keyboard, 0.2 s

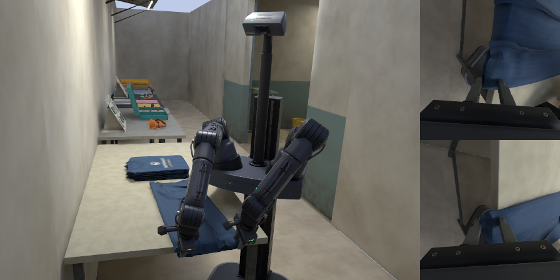R -78 701 1081, -17 85 50, -27 -53 80, 37. L 137 699 1136, -16 88 46, -29 -48 83, 32. Base. Camera 706, 1 26 97, 100 -4 0

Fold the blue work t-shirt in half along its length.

R> a1 r2 w3 x7 L> a2 r2 w2 x8
